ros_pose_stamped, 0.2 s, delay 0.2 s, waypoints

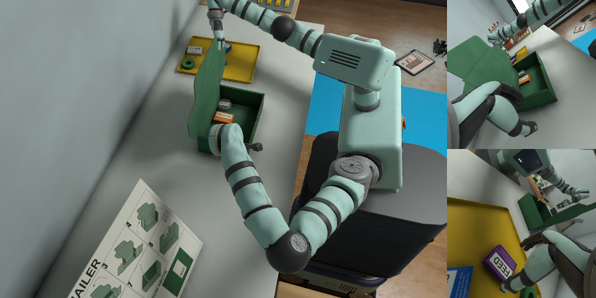R 665 -330 868, 14 7 -99, -46 89 0, 70, tips 13 -2 104, 17 80 105, 4 81 105. L 477 187 943, -8 -3 -100, -42 91 0, 40, tips 13 -13 104, 17 -66 105, 3 -66 105. Base. Camera 326 817 1812, 16 -58 -80, -96 -27 1
right_pose: {position: {x: 0.6649, y: -0.3303, z: 0.8676}, orientation: {x: -0.235, y: 0.969, z: 0.018, w: 0.074}}
right_gripper: {position: 0.0696}
right_thumb: {thumb_x: 0.0126, thumb_y: -0.0019, thumb_z: 0.1045}
right_index: {index_x: 0.0173, index_y: 0.0800, index_z: 0.1055}
right_middle: {middle_x: 0.0039, middle_y: 0.0806, middle_z: 0.1050}
left_pose: {position: {x: 0.4771, y: 0.1867, z: 0.9425}, orientation: {x: 0.212, y: -0.976, z: 0.009, w: 0.042}}
left_gripper: {position: 0.0403}
left_thumb: {thumb_x: 0.0126, thumb_y: -0.0127, thumb_z: 0.1043}
left_index: {index_x: 0.0174, index_y: -0.0657, index_z: 0.1050}
left_middle: {middle_x: 0.0034, middle_y: -0.0656, middle_z: 0.1051}
base: {forward: 0.0000, left: 0.0000, turn_left: 0.000}

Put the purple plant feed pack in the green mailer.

right_pose: {position: {x: 0.6649, y: -0.3293, z: 0.8320}, orientation: {x: -0.235, y: 0.969, z: 0.018, w: 0.074}}
right_gripper: {position: 0.0584}
right_thumb: {thumb_x: 0.0127, thumb_y: 0.0046, thumb_z: 0.1046}
right_index: {index_x: 0.0173, index_y: 0.0743, index_z: 0.1055}
right_middle: {middle_x: 0.0039, middle_y: 0.0736, middle_z: 0.1050}
left_pose: {position: {x: 0.4772, y: 0.1864, z: 0.9424}, orientation: {x: 0.206, y: -0.978, z: 0.010, w: 0.042}}
left_gripper: {position: 0.0400}
left_thumb: {thumb_x: 0.0122, thumb_y: -0.0129, thumb_z: 0.1042}
left_index: {index_x: 0.0175, index_y: -0.0658, index_z: 0.1050}
left_middle: {middle_x: 0.0033, middle_y: -0.0653, middle_z: 0.1052}
base: {forward: 0.0008, left: -0.0002, turn_left: 0.000}
